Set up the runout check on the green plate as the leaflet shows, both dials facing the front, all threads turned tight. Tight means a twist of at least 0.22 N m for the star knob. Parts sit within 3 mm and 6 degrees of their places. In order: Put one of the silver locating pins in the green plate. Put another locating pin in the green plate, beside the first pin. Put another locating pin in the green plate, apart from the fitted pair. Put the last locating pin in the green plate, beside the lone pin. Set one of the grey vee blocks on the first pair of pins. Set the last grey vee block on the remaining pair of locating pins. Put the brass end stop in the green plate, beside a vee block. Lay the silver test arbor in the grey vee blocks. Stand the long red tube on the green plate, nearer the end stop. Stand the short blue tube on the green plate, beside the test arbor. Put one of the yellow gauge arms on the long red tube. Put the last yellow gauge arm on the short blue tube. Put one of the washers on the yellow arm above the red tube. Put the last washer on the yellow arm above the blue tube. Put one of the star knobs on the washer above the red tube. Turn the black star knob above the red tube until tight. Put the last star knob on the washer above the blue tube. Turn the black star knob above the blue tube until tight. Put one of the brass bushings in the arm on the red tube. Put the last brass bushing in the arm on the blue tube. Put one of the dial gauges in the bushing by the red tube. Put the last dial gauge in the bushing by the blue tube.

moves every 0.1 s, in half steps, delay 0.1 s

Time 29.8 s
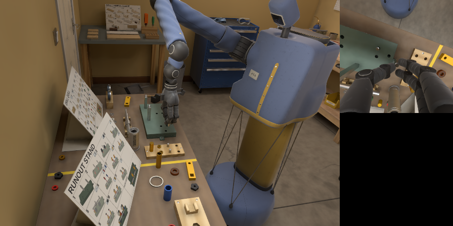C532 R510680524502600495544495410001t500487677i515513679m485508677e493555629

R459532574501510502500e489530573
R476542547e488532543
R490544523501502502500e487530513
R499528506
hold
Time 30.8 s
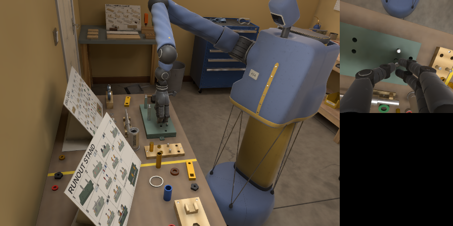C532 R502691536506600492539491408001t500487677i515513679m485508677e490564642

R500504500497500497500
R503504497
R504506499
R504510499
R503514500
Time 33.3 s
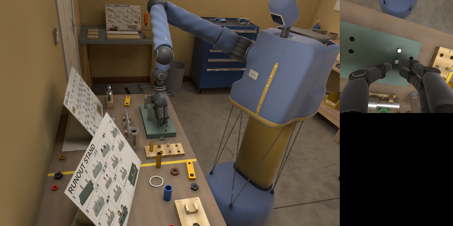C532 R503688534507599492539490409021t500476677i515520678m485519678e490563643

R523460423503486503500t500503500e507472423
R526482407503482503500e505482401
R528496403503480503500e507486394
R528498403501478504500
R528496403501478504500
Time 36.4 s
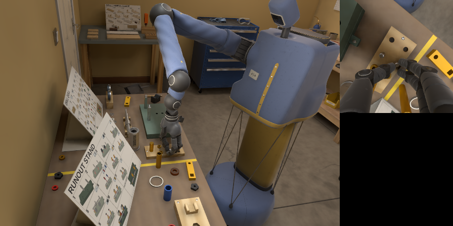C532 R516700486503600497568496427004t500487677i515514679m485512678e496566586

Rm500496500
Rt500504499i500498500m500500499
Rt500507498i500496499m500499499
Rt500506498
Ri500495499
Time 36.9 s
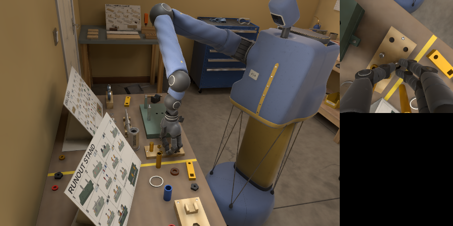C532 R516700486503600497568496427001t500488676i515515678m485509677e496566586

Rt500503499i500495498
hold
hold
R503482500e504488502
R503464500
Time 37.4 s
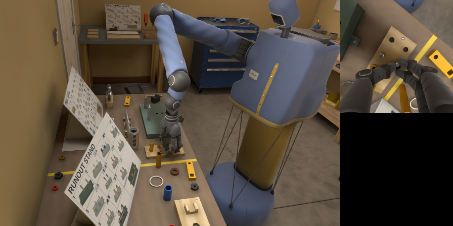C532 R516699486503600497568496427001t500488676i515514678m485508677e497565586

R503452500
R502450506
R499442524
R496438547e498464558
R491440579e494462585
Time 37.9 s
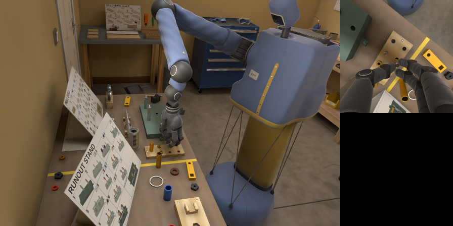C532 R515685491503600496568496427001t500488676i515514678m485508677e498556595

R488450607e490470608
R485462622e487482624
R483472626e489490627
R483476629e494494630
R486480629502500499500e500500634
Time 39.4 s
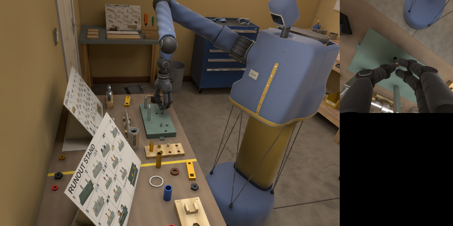C532 R504690568503600496568495427001t500488676i515514678m485508677e495569673

hold
hold
R502500499497500497500
R499504498495500494500
R498502501495500494500
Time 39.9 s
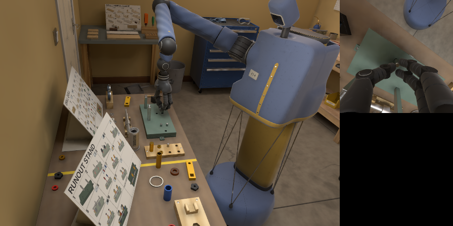C532 R504691568505600495568493427001t500488676i515514678m485508677e495571675

R501500502
R504502499
R503504497
R503508497
R502512499
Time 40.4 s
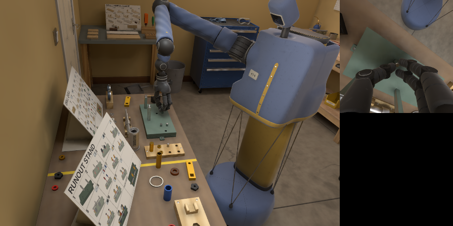C532 R503693568507600493568491427001t500488676i515514678m485508677e495573676

R503514500
R503512500
R503506500
hold
hold
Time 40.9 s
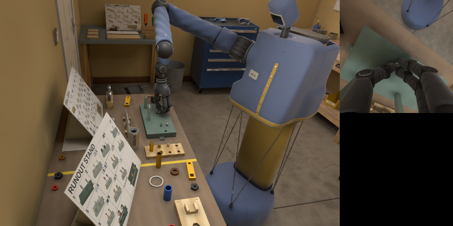C532 R503696568507600493568491427001t500488676i515514678m485508677e494574676

Rt500502499
Rt500501500i500499500
Rt500499500i500501500m500501500
Rt500498500i500502500m500503500
Rt500497500i500503500m500504500
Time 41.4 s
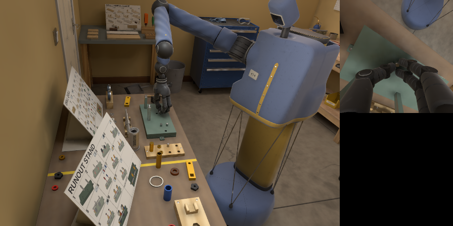C532 R503696568507600493568491427003t500486677i515516678m485509677e494574676

Rt500496500i500504500m500505500
Rt500495500m500507501
Ri500501500m500506501
Rt500497500
Rt500498500
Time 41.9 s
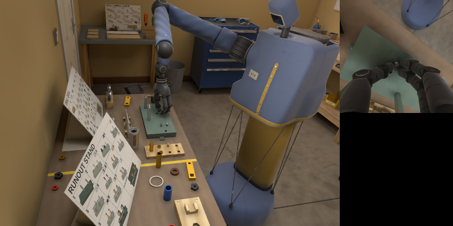C532 R503696568507600493568491427014t500481677i515519678m485517678e494574676

R503492497t500497500i500501500m500503500
R503464495e506484508
R504434489t500499500e512468506
R508422465e508458478
R512426439501500502500e500452446
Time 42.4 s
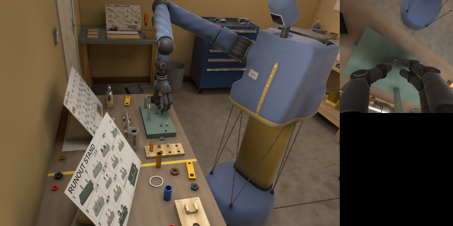C532 R504685565506600493568490427019t500478677i515520678m485520678e496568674

R513434418e494452423
R514442409501500502500e494456413
R514454406501500502500e494462410
R514464406501500502500e496470406
R515488403501500502500e493484398
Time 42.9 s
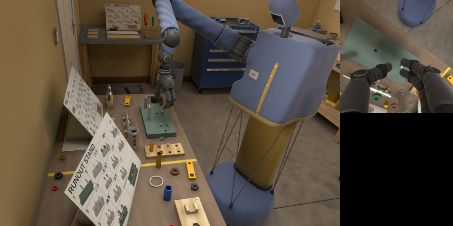C532 R507672544505600495568493427019t500478677i515520678m485520678e495555650

R515514401e490498392
R517528399500500503500
R517532399
R516532402500500503500
R515534403e501518396
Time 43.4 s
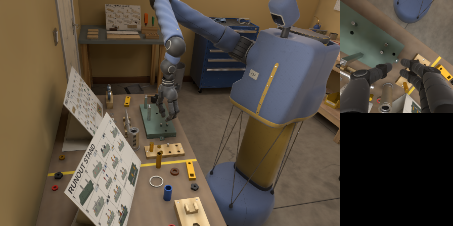C532 R511678514504600497568495427019t500478677i515520678m485520678e493556619

R514538409500500503500e504522402
R513544420e502530413
R509548447e498534440
R504546473
R504528492
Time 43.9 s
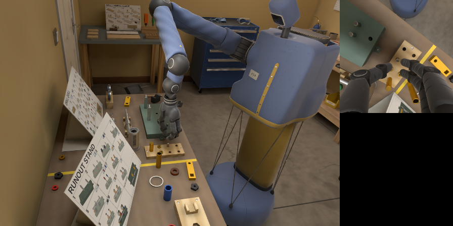C532 R513689497503600498568496427019t500478677i515520678m485520678e494562598

hold
R503498500
hold
hold
hold
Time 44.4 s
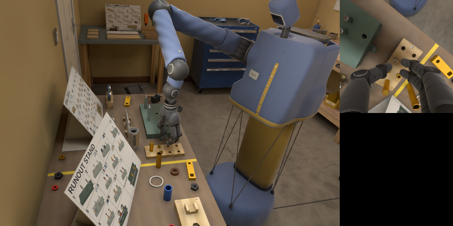C532 R513692496503600497568496427019t500478677i515520678m485520678e494563598

R500498500
hold
hold
hold
R501504502
R501514502
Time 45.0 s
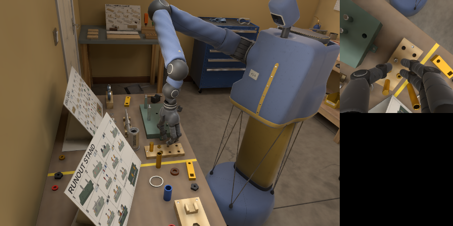C532 R513692496503600497568496427019t500478677i515520678m485520678e493564598

R501528502
R503536500
R503530500
R503514500500498500500
hold
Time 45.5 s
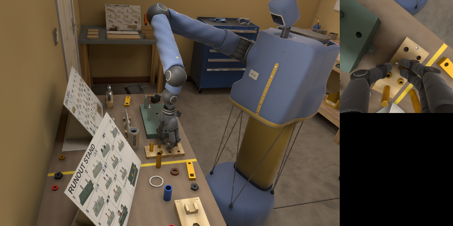C532 R513700497503600497569496428019t500478677i515520678m485520678e492569597

R504498499
Rt500504500i500495500m500497500
Rt500505500m500496500
Rt500505500i500494500m500496500
Rt500505500i500494500m500496500
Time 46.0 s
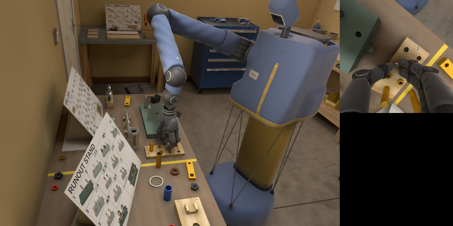C532 R513700497503600497569496428009t500483677i515515678m485516678e492569597

Rt500505500i500494500m500496500
Rt500505500i500494499m500496500
Rt500499500i500499499m500496500
Rm500496500
Rm500496500
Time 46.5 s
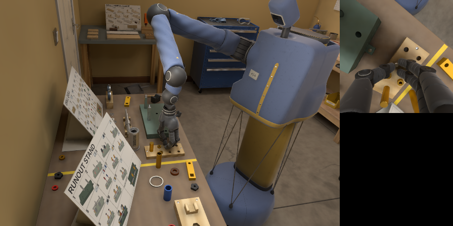C532 R513700496503600497569496428004t500485677i515513679m485511678e492569597

Rt500501500i500498499m500499500
Rt500504499i500496499
Rt500505498i500495498m500499499
Rt500505498
Ri500495498
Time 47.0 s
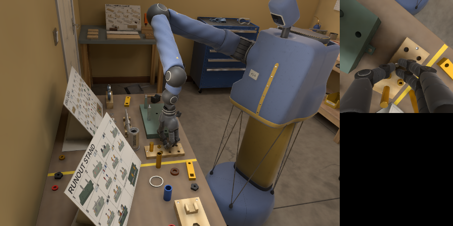C532 R513700497503600497569496428002t500486676i515513678m485509677e492569597

hold
hold
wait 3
R504496499
hold
hold
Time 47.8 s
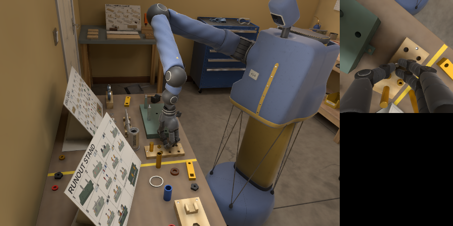C532 R513700496503600497569496428002t500487676i515513678m485508677e492569597

hold
R502486499
R503476500e506486501
R503472500
R503470500
R502464499
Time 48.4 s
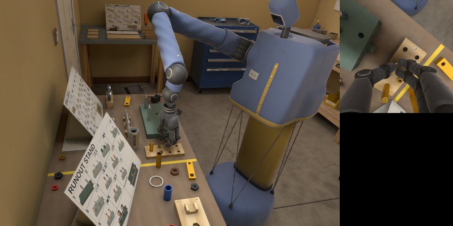C532 R513695497503600497569496428001t500487676i515513678m485508677e493565598

R502454499
R502446499
R503446500e511472507
R504466499
R502486499
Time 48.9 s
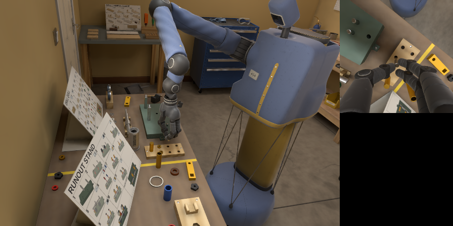C532 R513683497503600497569496428001t500487676i515513678m485508677e495558600

R502498499
hold
B500499500
B497492500
B492480500
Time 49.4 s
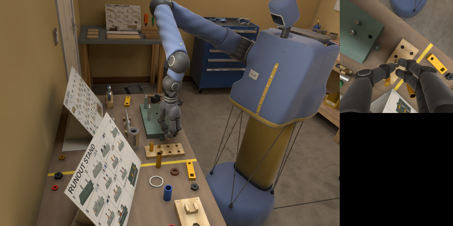C532 R513683497503600497569496428001t500487676i515513678m485508677e495558602

B487469500
B485463500
B486465500
B489473500
B494486500
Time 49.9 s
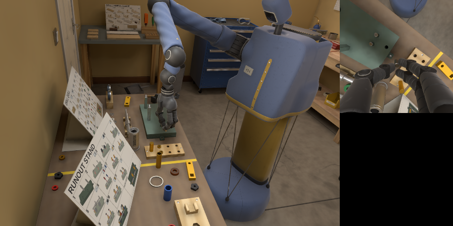C532 R508683515503600496569495428001t500487676i515513678m485508677e491558619

hold
hold
hold
hold
hold
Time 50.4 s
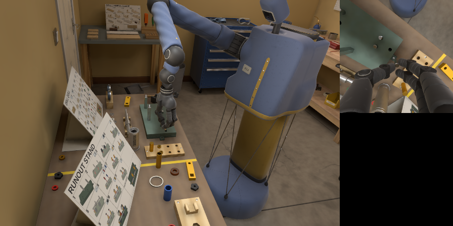C532 R508683516503600497569496428001t500487676i515513678m485508677e490558620

hold
hold
R503478503
R500458513500502500500
R495446535500506500500
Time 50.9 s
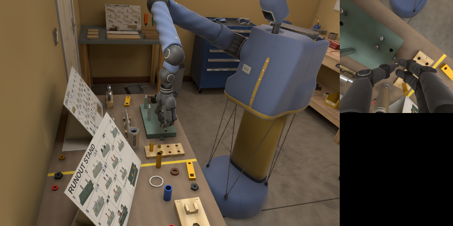C532 R508679517503600497569496427001t500487676i515513678m485508677e491556623

R488444556500510500500
R482446573500514500500e498478584
R480452583502518499500e498482594
R482456586500520497500e498490597
R482464586500520497500e499496598
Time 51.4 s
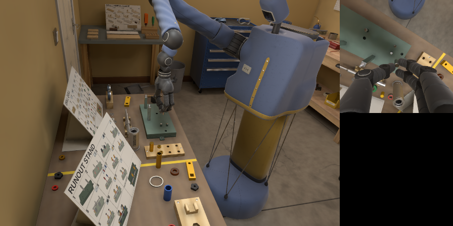C532 R503667535503600496559495420001t500487676i515513678m485508677e491551646

R482496586502520499500
R481532582502518499500
R482554576502516499500
R484562572502514499500e486546565
R487564564500512500500e490544557
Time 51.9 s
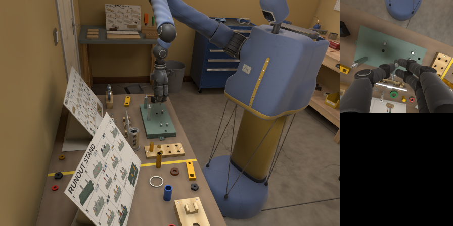C532 R498673557504600495545494411001t500487676i515513678m485508677e488559668

R492562550500510500500e489544544
R495558532t500503499i500494498e489540524
R500546516
R501524504
hold
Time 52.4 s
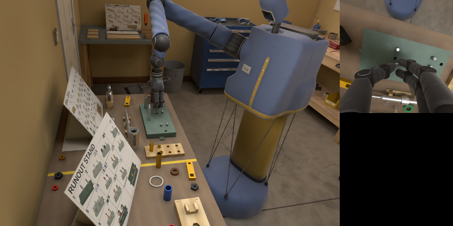C532 R495688567504600495540494408002t500486676i515513678m485508677e486567674

hold
R503496500
hold
hold
R504508499
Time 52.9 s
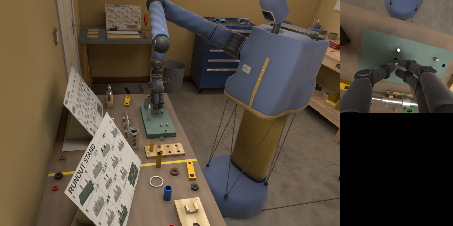C532 R495688567504600495540494408002t500486676i515513678m485508677e486567674

R504516499501502502500
R503514500
R503506500
R503506500
R503508500
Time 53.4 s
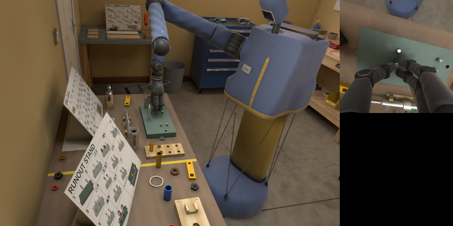C532 R495692567503600495539494408002t500486676i515513678m485508677e485569673

R502510499
R502510499
R503512500
R504512499
R504506499
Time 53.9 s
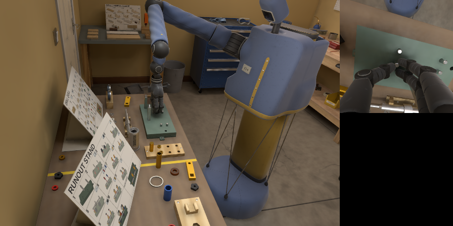C532 R495696567503600495539494408002t500486676i515513678m485508677e484571672

hold
hold
Rt500502500i500497499
Rt500501500i500499500
Rt500498500i500502500m500502500
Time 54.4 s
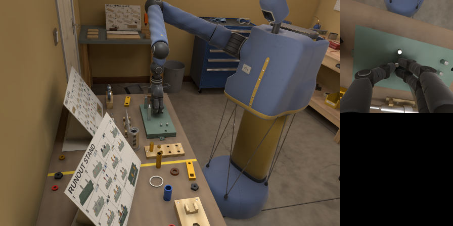C532 R495696567503600495539494408002t500486677i515513679m485508677e484571672

Rt500497500i500503500m500503500
Rt500495499i500504499m500505500
Rt500494500i500504499m500507500
Rm500507501
Rt500498501
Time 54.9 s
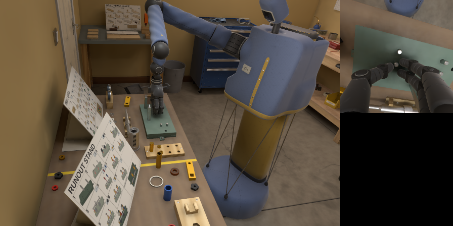C532 R495696567503600495539494408014t500480676i515518678m485516677e484571672

R502478499e505488506
R502446499e512472511
R502408499t500491500i500509500m500510500e518458519
R500384500500498500500t500483500i500517500m500518500e524448524
R482380507500494500500t500477500i500524500m500524500e527448527
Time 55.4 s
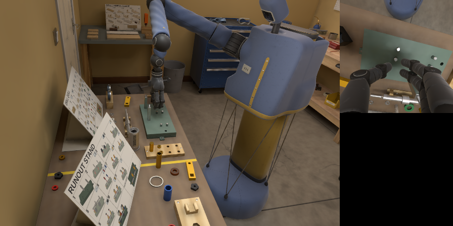C532 R495679567503600494539494408032t500471677i515526678m485526678e488562676

R448392516501486502500t500483500m500519500e525458531
R413422526501476502500m500511500e518474529
R387460535503468500500e509492521
R373484540503462503500e503502513
R369494541503458503500e499504506
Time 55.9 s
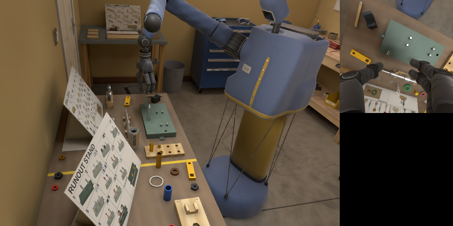C532 R471662574503600495560494420067t500455677i515544678m485544678e492556683

R370496543502454506500e498502494
R369496541502452506500e496500485
R369496541502452506500e494500477
R369498541502450506500e494498467
R369498541502450506500e491500456
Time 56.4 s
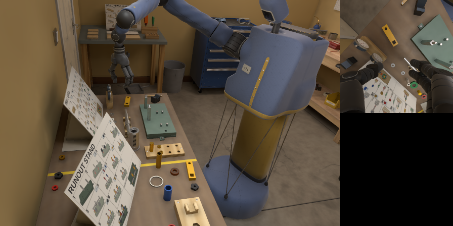C532 R435662586503600497589496454067t500454677i515544678m485544678e492555679

R369496541502452506500e487502446
R370504543502454506500e485506437
R375516542502458506500e481518428
R382538538502462506500e474536426
R394566534502466506500e468556428
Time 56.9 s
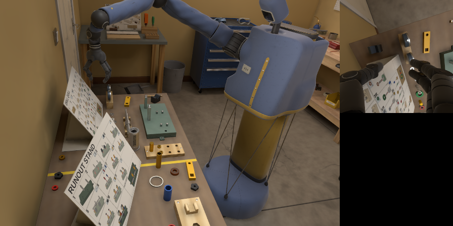C532 R401667597502600499600498494067t500454677i515544678m485544678e488558662

R409582530502474506500e464578439
R426582523502480506500e462598453
R450574517501486504500e468596469
R472566510501492504500e475582482
R490544503e482560491
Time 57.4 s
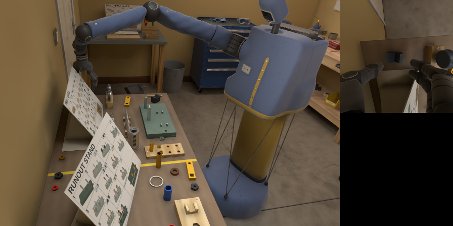C532 R383688603501600500599499511067t500454677i515544678m485544678e480578652

R500518503
hold
R504496499
R503498497500500500500
hold
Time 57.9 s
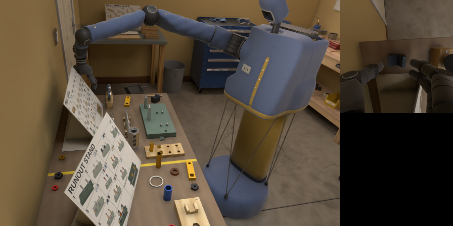C532 R382690603500600500599500511067t500454677i515544678m485544678e479581653

hold
R504504505
R505512509
R503522507
R503530503
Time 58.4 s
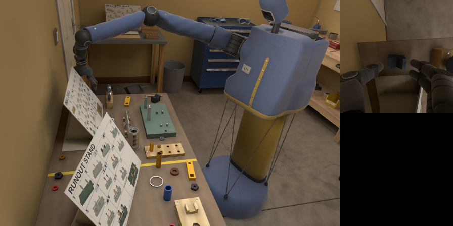C532 R382695604500600500599500511067t500454677i515544678m485544678e479582654

R503534500
R503530497
R504520499
R506510501
hold
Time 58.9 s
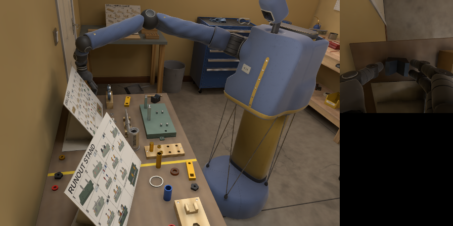C532 R382701604500600500599500511067t500454677i515544678m485544678e478586654

hold
R502496499
Rt500509500i500492500m500492500
Rt500512500i500488500m500488500
Ri500489500m500489500
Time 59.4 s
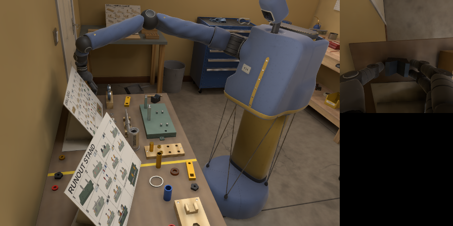C532 R382702604500600500599500511053t500462677i515538678m485538678e478587654

Rt500502499i500498500m500498500
Rt500507498i500496499m500496499
Rt500512496i500492498m500492498
Rt500513497i500491498m500491498
Rt500514497i500488498m500488498
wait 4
R504494502
hold
R504494502
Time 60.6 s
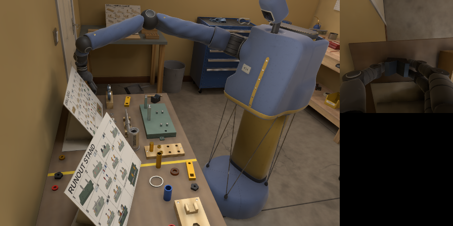C532 R382702604500600500599500511051t500463677i515537678m485537678e478587654

hold
hold
R503470500
R504444499
R512416496
